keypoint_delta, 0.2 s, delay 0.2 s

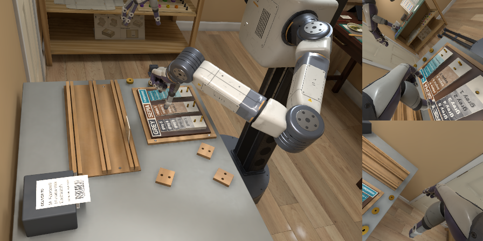R -47 539 1086, 0 100 0, -95 0 -30, 96, tips 15 -12 123, 21 106 124, 4 106 125, -13 107 122, -28 104 102. L 55 648 816, -13 99 -2, 27 1 -96, 42, tips 15 -8 125, 15 -86 126, 6 -44 74, -10 -41 65, -21 -39 59. Camera 731, 11 67 74, 99 -17 0

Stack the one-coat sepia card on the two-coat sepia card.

R500500500 L513530436386450469389451461t500500500i500500500m500500500r500500500l500500499
